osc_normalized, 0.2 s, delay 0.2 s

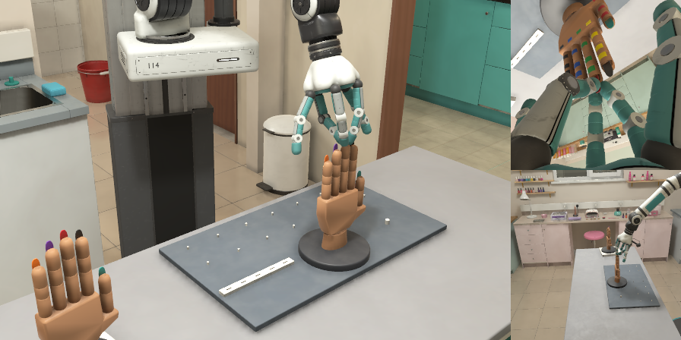R 629 222 257, 37 11 -92, 88 28 39, 1, tips 0 -5 144, 91 -29 145, 6 8 148, -7 8 149, -89 -29 145. Base. Camera 1578 -270 685, -86 29 -43, 32 95 1

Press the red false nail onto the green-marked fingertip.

[0.000, 0.000, 0.000, 0.000, 0.000, 0.000, 0.95, 0.000, -0.025, 0.003, 0.015, -0.004, -0.007, 0.015, 0.016, 0.000, -0.016, 0.016, 0.000, -0.009, -0.003, -0.005, 0.000, 0.000, 0.000]
